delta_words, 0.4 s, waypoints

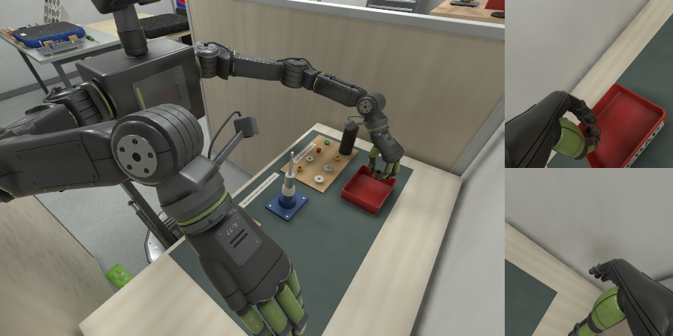R -1 334 131, 0 100 0, 77 0 -64, 96, tips 15 -12 123, 21 106 124, 4 106 125, -13 107 122, -28 104 102. L 392 571 579, 1 100 -2, -52 2 86, 20, tips 15 -29 125, 24 -62 125, 6 -65 125, -10 -42 57, -22 -42 52. Base. Camera 645, -2 68 73, 100 3 0

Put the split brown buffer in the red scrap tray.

R right 0 L right 1 down 35 near 3 close 15t500494499i500502500m500504499r500500500l500500500 B500500500
